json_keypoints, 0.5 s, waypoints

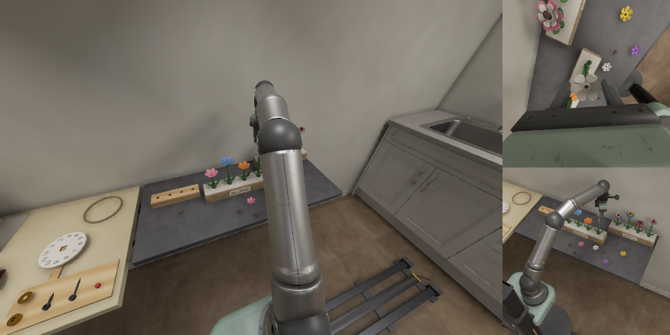R 635 -168 262, 0 0 -100, -86 -50 -1, 59. Base. Camera 12 120 665, 73 -27 -63, -35 -94 0
{"arm": {"points": [634.9, -168.3, 382.0, 669.5, -148.1, 262.3, 601.4, -187.6, 261.8]}, "base": [0.0, 0.0, 0.000]}

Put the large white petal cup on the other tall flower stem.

{"arm": {"points": [630.3, -157.5, 366.9, 663.1, -139.2, 246.8, 597.0, -175.5, 246.9]}, "base": [0.0, -0.6, 0.000]}
